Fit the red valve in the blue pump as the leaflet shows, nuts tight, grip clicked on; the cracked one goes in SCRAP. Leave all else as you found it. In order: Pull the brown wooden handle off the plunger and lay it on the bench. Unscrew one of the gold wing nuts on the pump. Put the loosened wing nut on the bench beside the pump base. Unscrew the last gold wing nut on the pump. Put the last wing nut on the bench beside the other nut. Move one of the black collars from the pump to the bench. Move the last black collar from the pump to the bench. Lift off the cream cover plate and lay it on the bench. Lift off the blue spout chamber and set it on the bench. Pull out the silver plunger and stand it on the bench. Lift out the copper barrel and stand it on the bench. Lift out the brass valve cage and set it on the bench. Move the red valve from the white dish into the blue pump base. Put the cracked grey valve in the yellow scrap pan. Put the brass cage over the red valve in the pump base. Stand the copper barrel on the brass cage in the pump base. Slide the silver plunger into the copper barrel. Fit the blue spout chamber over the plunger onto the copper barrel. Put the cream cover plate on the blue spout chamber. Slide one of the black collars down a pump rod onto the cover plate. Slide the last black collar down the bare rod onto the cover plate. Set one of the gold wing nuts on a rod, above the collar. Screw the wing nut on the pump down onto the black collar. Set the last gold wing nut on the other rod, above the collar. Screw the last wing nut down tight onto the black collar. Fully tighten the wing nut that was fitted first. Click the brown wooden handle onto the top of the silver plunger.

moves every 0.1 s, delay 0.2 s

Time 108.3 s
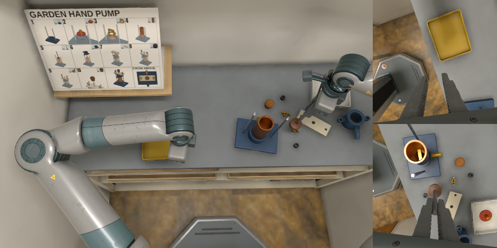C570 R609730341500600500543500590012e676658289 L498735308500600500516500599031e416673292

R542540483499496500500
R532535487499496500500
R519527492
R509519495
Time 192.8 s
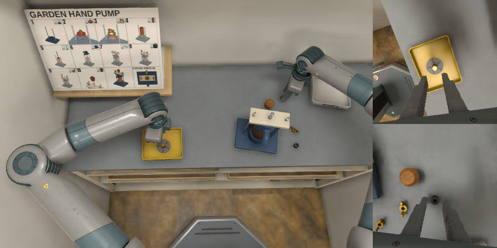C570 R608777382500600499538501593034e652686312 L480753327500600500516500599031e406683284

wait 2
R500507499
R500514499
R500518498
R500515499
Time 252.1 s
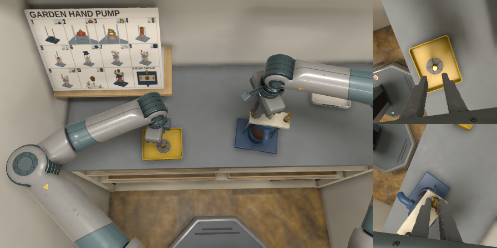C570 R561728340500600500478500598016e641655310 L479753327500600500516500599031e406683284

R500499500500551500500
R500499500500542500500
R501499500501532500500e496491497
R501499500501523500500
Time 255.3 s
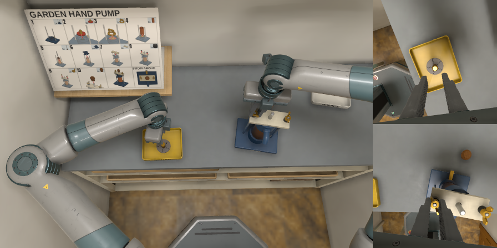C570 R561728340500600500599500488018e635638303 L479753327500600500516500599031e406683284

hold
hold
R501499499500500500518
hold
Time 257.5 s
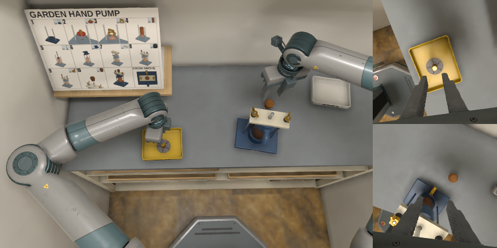C570 R578731359500600499596501528052e644648306 L479753327500600500516500599031e406683284

R522563522501478500504
R521561521501479500500
R521559520501479500500
R518551517501482500500
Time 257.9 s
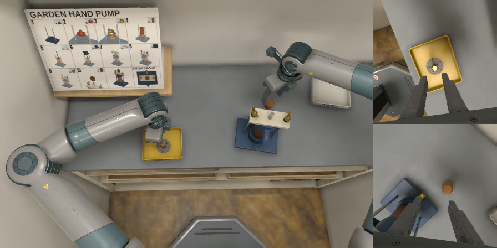C570 R585751366500600499586501551059e646662310 L479753327500600500516500599031e406683284

R515541514501485500500
R510527509e497519505
R505514504501495500500e497510503
R502505501e496502502
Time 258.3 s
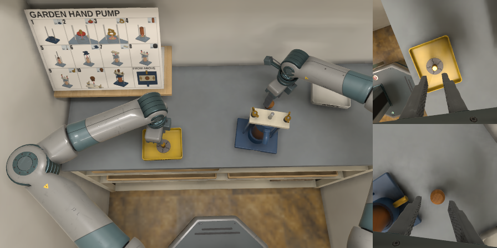C570 R590767371500600499575501566059e647674313 L479753327500600500516500599031e406683284

Re498503501
hold
hold
R501507499
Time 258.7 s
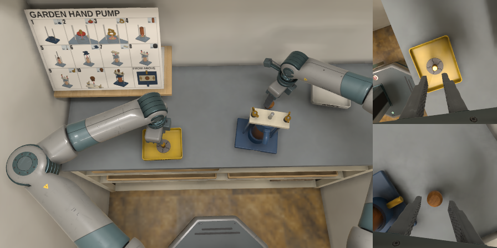C570 R591770372500600500573500569059e647675313 L479753327500600500516500599031e406683284

R500515498
R500522498
R500524498
R501520499
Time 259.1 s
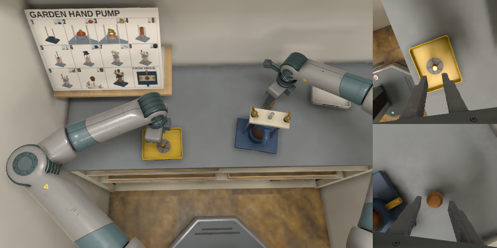C570 R591773372500600500573500568059e647677313 L479753327500600500516500599031e406683284

R500514499
R500508499
hold
hold
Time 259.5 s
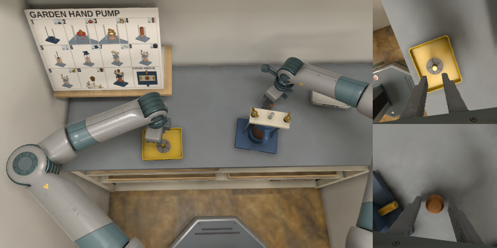C570 R591779372500600500573500568059e646681314 L479753327500600500516500599031e406683284

hold
hold
R501499499500500500466
hold
hold
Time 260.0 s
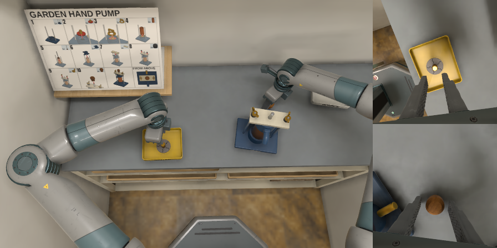C570 R591780372500600500573500568059e646681314 L479753327500600500516500599031e406683284

hold
R500492499
R500480498
R498463494e502478496
R495448488e504468493
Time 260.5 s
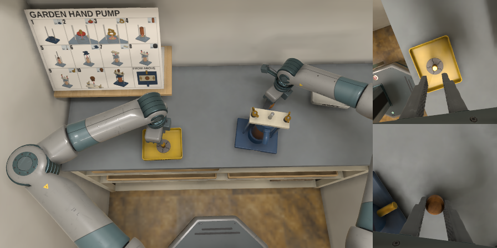C570 R591780372500600500573500568037e646681314 L479753327500600500516500599031e406683284

R492438482
R490433477
R489432474
R489432473
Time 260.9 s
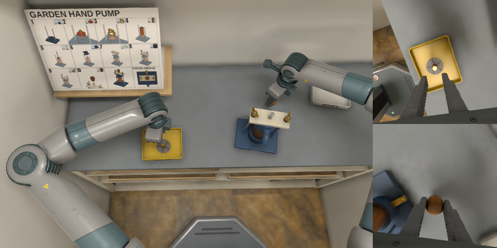C570 R590766370500600500573500568037e648672312 L479753327500600500516500599031e406683284

R489432472e502461486
R489432472
R487433470
R486434468
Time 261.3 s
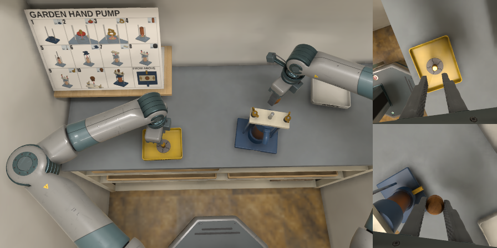C570 R586745362500600501573500568037e650660308 L479753327500600500516500599031e406683284

R484440464
R482448459
R482462458e497474487
R483478461e497481491
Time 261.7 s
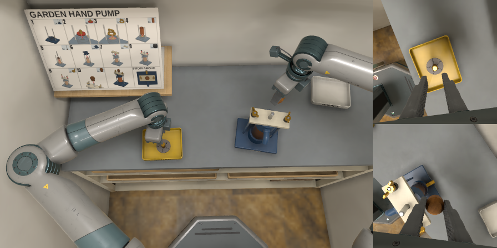C570 R582724352500600500573500568037e651648302 L479753327500600500516500599031e406683284

R487492470e497489495
R492499481
R497500491
hold
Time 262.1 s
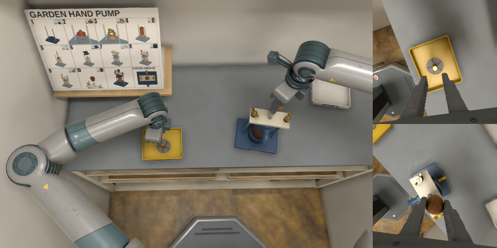C570 R576715340500600500573500568037e650641298 L479753327500600500516500599031e406683284

hold
hold
R501500498
R501502498
R501505498
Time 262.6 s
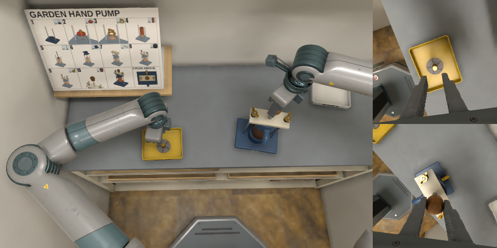C570 R575715338500600500573500568037e650640298 L479753327500600500516500599031e406683284

R501506498
R501506499
R500506499
R500506499
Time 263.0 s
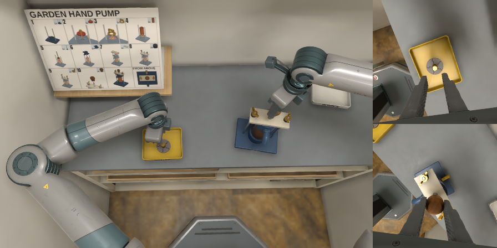C570 R575717338500600500573500568037e650641298 L479753327500600500516500599031e406683284

R500506499
R500506499
R501507499
R501507499
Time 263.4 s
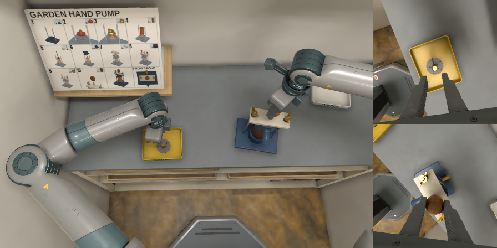C570 R575719338500600500573500568037e650642299 L479753327500600500516500599031e406683284

R501507498
R501506498
R501506499
R501508499
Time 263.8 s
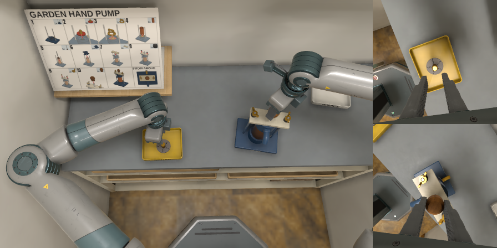C570 R575721338500600500573500568037e650643300 L479753327500600500516500599031e406683284

R501510499
R501511499
R501511499
hold
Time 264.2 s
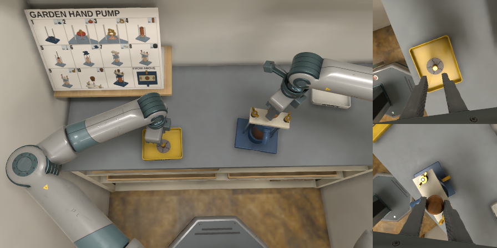C570 R575721338500600500573500568037e651643300 L479753327500600500516500599031e406683284

hold
R501506499500499500524
R501503499
R501500499
R501490499500500501500
R501480497
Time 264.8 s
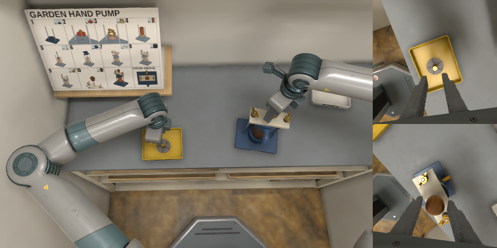C570 R575723338500600500573500569061e651644300 L479753327500600500516500599031e406683284

R501472498
R504464497e499484491
R510459495
R523459489
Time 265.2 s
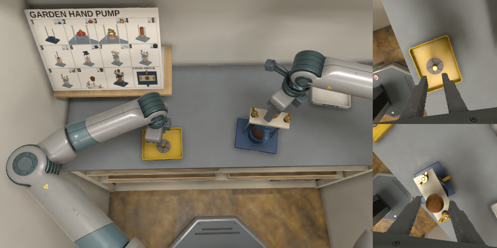C570 R575719338499600500573500569061e651642299 L479753327500600500516500599031e406683284

R537463482
R547468478
R551473476
R545479479
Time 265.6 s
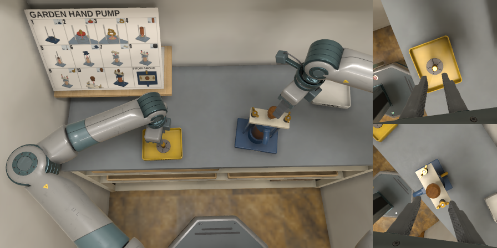C570 R581706336499600500573500569061e655637293 L479753327500600500516500599031e406683284

R535484483e525500478
R522490489
hold
hold
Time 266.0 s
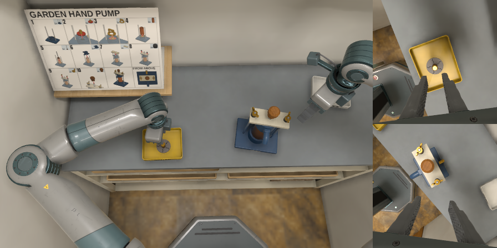C570 R595699329499600500573501569061e668637284 L480753327500600500516500599031e406683284

hold
hold
hold
hold
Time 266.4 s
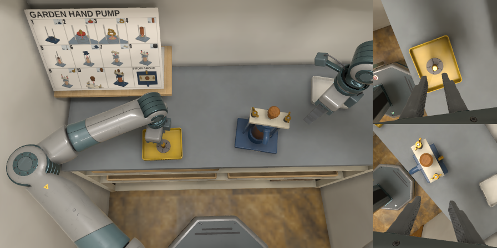C570 R598698328499600500573501569061e670637282 L479753327500600500516500599031e406683284

hold
hold
hold
hold
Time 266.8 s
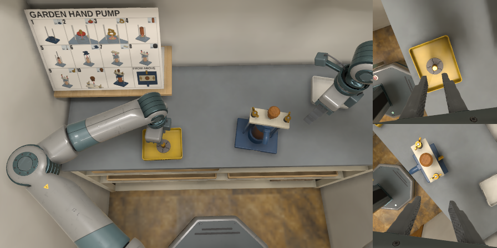C570 R598698328499600500573501569061e669637282 L480753327500600500516500599031e406683284

hold
hold
hold
hold
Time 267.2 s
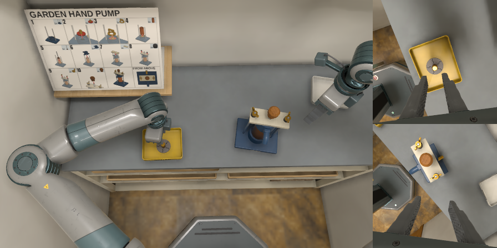C570 R598698328499600500573501569061e669637282 L480753327500600500516500599031e406683284

done
